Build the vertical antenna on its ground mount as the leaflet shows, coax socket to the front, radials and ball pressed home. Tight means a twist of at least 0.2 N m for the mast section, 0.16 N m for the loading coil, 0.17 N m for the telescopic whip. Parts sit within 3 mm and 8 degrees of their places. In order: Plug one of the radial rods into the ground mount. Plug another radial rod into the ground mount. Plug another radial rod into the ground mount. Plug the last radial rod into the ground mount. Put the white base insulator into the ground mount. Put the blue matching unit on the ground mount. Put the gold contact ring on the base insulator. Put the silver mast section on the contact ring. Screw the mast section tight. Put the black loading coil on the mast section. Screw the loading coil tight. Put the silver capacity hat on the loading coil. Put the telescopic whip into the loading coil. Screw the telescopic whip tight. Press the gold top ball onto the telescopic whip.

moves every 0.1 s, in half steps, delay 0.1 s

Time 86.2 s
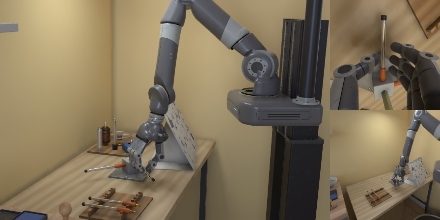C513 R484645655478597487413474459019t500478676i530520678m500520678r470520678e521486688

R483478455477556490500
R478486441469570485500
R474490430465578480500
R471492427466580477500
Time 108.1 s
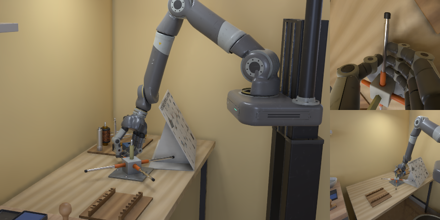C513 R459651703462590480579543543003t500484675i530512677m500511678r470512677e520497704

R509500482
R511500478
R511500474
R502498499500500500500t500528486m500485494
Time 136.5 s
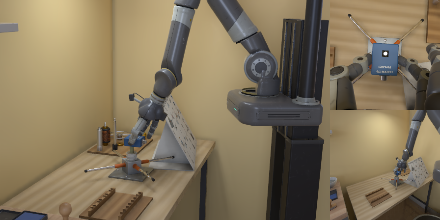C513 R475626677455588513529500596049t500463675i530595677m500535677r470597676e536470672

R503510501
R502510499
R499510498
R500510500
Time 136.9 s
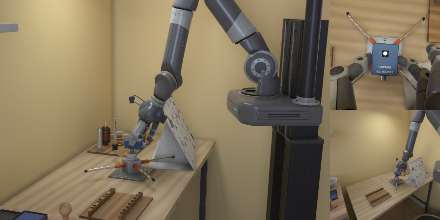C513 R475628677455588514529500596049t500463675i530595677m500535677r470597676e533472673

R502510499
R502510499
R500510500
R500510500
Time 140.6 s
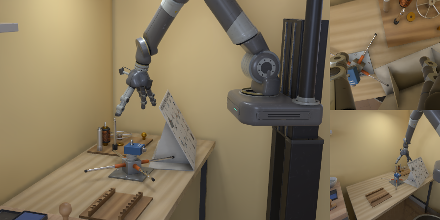C513 R468606725479597512555502584152t500407675i530625657m500590678r470625657e534471662

R504500624497518486500
R504502622498518488500
R504504622498518488500
R502514619499520485500
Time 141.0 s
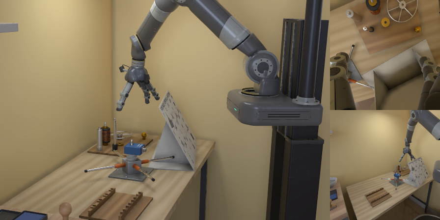C513 R469606756493599511567497574152t500407675i530625657m500590678r470625657e518487677

R503526616499520485500
R502542594500518487500
R502558569501518488500
R498576535502516490500
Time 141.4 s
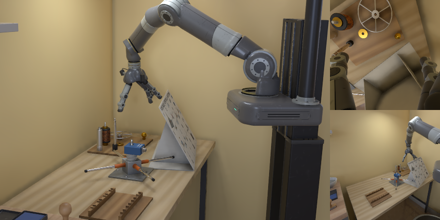C513 R469615777506599509577489563152t500407675i530625657m500590678r470625657e509506692

R497590511502514490500
R498588501503512492500
R499578498502508495500
R499562498
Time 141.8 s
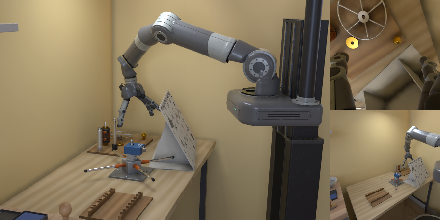C513 R469634779514599509581483556152t500407675i530625657m500590678r470625657e503522696

R500546500503500501500
R500522500503500501500
hold
R500500500
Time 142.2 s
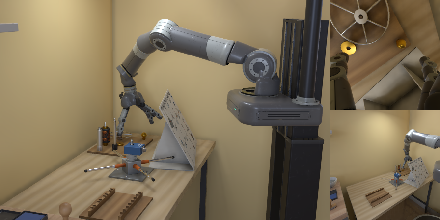C513 R469640779515598510581483556152t500407675i530625657m500590678r470625657e502526697

hold
R500502500
R500514500
R500530500
R501536502
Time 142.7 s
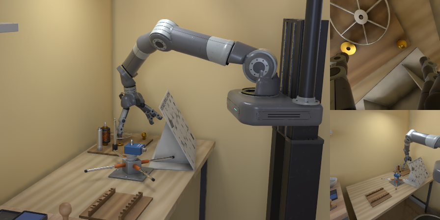C513 R469642779514598510581483556152t500407675i530625657m500590678r470625657e502527697

R501532502
R500524500
R497518499
R499516498
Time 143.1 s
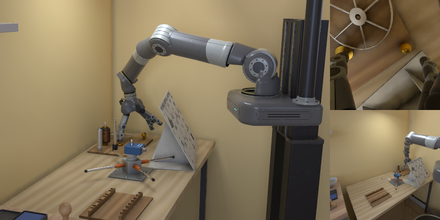C513 R469649779514598510581483556152t500407675i530625657m500590678r470625657e501532698

R500514500
hold
R502508499t500501501
R513506495
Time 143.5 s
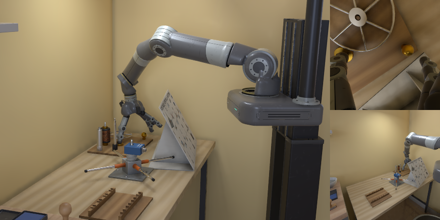C513 R469651779513599509581484556152t500407675i530625657m500590678r470625657e502533699

R528506492
R537504492
R537504492t500504502
R535504493
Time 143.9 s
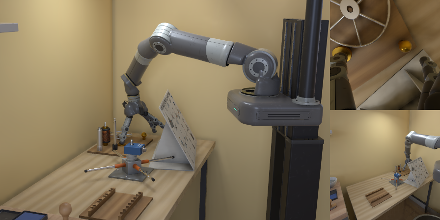C513 R473651778513599509582484555152t500404675i530625657m500590678r470625657e502529698

R532504492t500505502
R520504496t500506503
R508502498
R504490500
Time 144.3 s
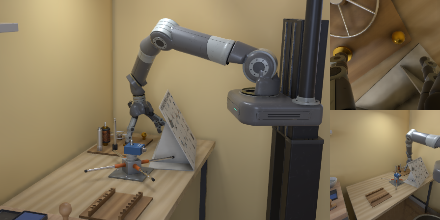C513 R479651777512599509582485555152t500406675i530625657m500590678r470625657e503525697

R504478500t500505502
R502472499
R499474498t500499499
R500484500t500497498
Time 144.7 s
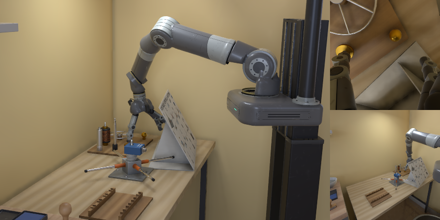C513 R480647777514599510582483555152t500411677i530625657m500590678r470625657e503523696

hold
Rt500498499
hold
hold
R500494500
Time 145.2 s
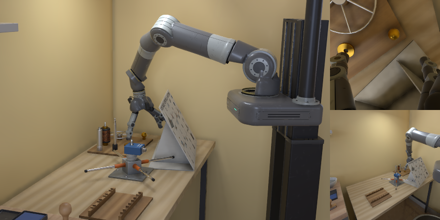C513 R480645777514598510581483556152t500407676i530625657m500590678r470625657e503522695

R499488498t500505500m500496500
R496482497t500513500m500488500
R494478497498502501500m500488500
R490478494499504503500t500511500m500489500
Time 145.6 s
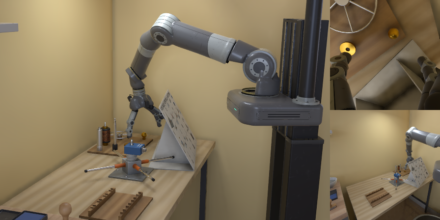C513 R479642777514599510582483555143t500416676i530625657m500582679r470625657e503521695

R487480493499504503500t500508500m500489500
R485484490497504504500t500507500m500489500
R486488491497504504500t500506500m500489500
R492492493499504503500t500506500m500489500
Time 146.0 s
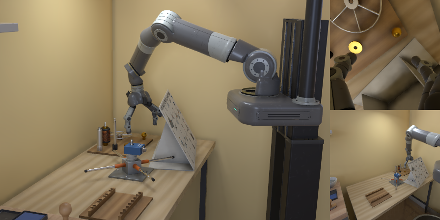C513 R476638775512599508584486553120t500425676i530625657m500569678r470625657e504518694

R493494495t500507500m500489500
R493494495498502501500t500508500m500489500
R491494496499502503500t500508500m500489500
R489494492499504503500t500509499m500488499
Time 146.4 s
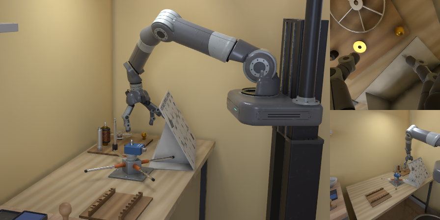C513 R474636774511599507585487551100t500433676i530625657m500556678r470625657e504517693

R485494488497506504500t500509499m500488494
R479496486497506506500t500509500m500488489
R476500485497508506500t500509500m500488483
R475504484497508506500t500509500m500496492
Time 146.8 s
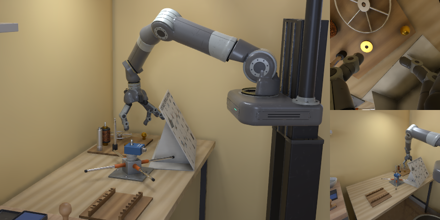C513 R470636771507600505588492547072t500443676i530625657m500538668r470625657e504516692

R473510483497508506500t500509498m500497492
R473516483497508506500t500511491m500499497
R475522484497508506500t500512487
R482524487498508505500t500511484
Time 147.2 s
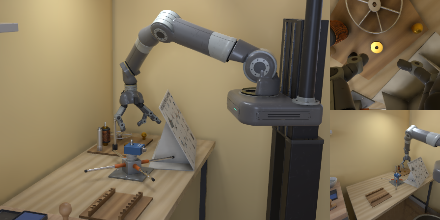C513 R465638767503600502591496542057t500454672i530625657m500535660r470625657e503517692

R486524491497506504500t500511495i500498502m500492497r500498502
R489524492t500499501i500500499m500500499r500499500
R493524495499502503500t500500498i500500499m500501500r500500499
R496522497t500502498i500499500m500498500r500499500
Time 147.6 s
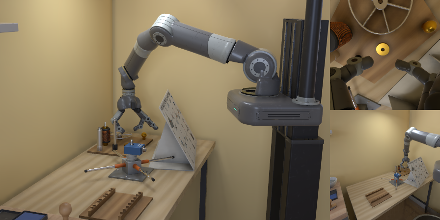C513 R461645765501600500592499538047t500463663i530623658m500532659r470623658e502522693

R499520498t500507499i500497503m500488496r500496504
R500516500t500499499i500501500m500502501r500501500
R500512500t500498498r500502499
hold
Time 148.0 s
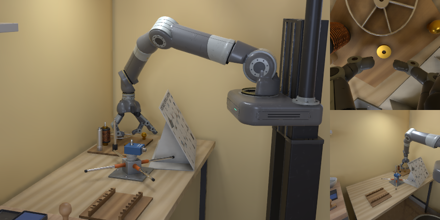C513 R461648765500600500593500538042t500465660i530624657m500531659r470624658e502524693

hold
Rm500501500
hold
R500504500
R500520500
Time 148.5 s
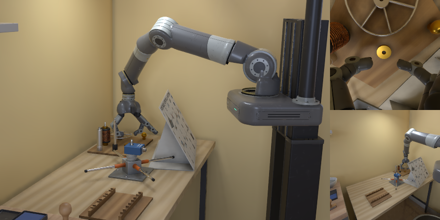C513 R461648765500600500592500538048t500463658i530625657m500534660r470625657e502524693

R498536501
R498538501
R500532500
R500526500
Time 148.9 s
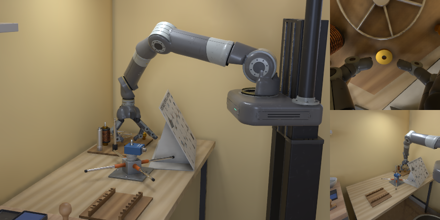C513 R461656765500600500593500538048t500463658i530625657m500534660r470625657e501529695

R500524500t500503500m500496500
R500514500t500504500m500495500
R500502500500502500500m500495500
Rm500495500
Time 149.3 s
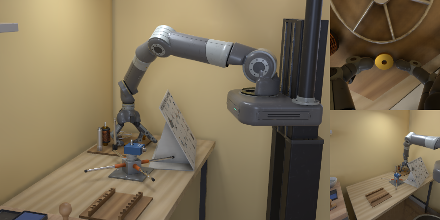C513 R461660765500600500593500537041t500466658i530625657m500530660r470625657e500532696

R499500498500498500500t500506499m500495500
R500500500m500495500
R500498500t500505500m500495500
Rt500500499m500498499
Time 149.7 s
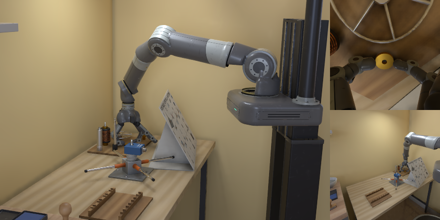C513 R461659765500600500592500538032t500470658i530625657m500526660r470625657e501532696

R502498499t500501499i500497503m500495498r500498502
Ri500495505r500496504
R500498500t500503499i500494505m500495499r500494505
R500496500t500504498i500495504m500494498r500494505
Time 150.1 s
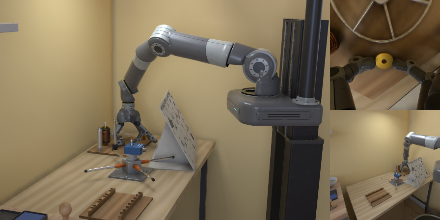C513 R461659765500600500592500538032t500470658i530622660m500525660r470622659e501532696

Rt500505498i500495504m500493498r500494504
Rt500506498i500493505m500492497r500493505
R500498500t500507498i500492505r500492506
Ri500493505m500490496r500492505
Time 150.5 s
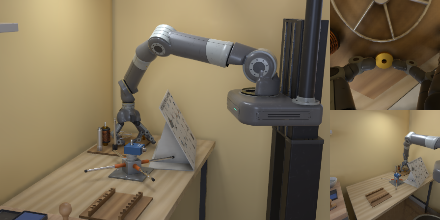C513 R461659765500600500592500538031t500470658i530614665m500525660r470614665e501531696

Rt500508497i500492505m500489495r500492505
R500496500i500492505m500488495r500493504
R500478500t500509496m500487494r500492505
R497458499i500493504r500492504
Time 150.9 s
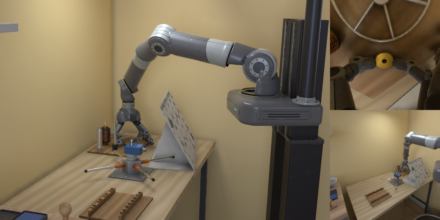C513 R461657765500600500592500538031t500470658i530604672m500525661r470604672e501530695

R490438498i500494503r500493504
R483426498
R471410497i500495502r500496502
R464396496i500495502
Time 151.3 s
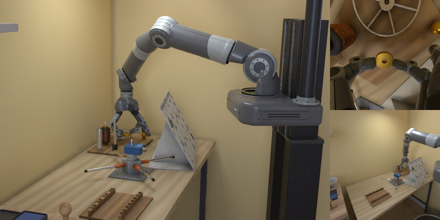C513 R458643764500600500592500538031t500471658i530599674m500525661r470598675e502523693

R459386495
R459386490
R461390478
R466396457
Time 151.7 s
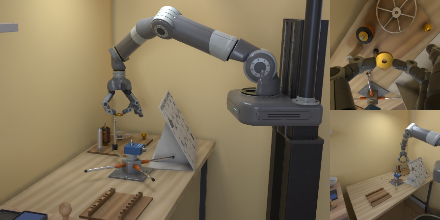C513 R449618762500600500592500538031t500471658i530595676m500525661r470595676e504514689

R474410430
R483428407
R491448394
R498466386e518456414
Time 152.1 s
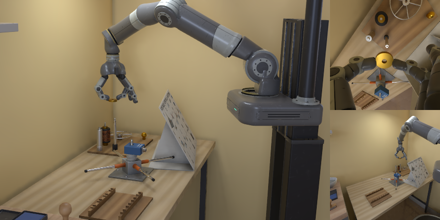C513 R444600745500600500592500538031t500471658i530595676m500525661r470595676e507502678

R505480382e521460412
R508488378
R511496379
R513500378
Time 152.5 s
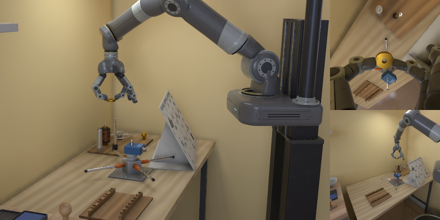C513 R446596715500600500592500538031t500471658i530595676m500525661r470595676e515490654

R515502379
R519506381
R528516386
R536524397
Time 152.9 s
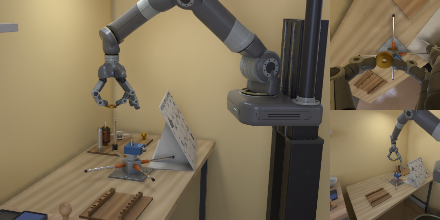C513 R451598689500600500592500538031t500471658i530595676m500525661r470595676e524484638

R544536425
R552546457
R560558484
R563564499
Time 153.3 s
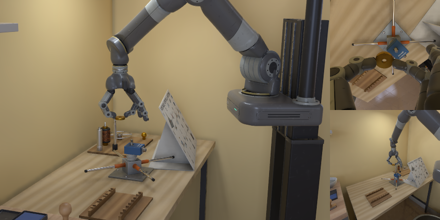C513 R463608678500600500592500538031t500471658i530595676m500525661r470595676e529482632

R550562505
R532554506
R517546502
R506538499
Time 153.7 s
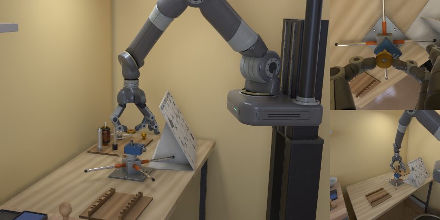C513 R471620679500600500592500538031t500471658i530595676m500525661r470595676e527483632

R502522499
hold
hold
hold
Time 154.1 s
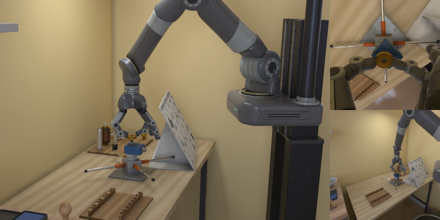C513 R471624679501600500592500538031t500471658i530595676m500525661r470595676e524486632

hold
R500500500
R500502500499500498500
R499506498
R497510499
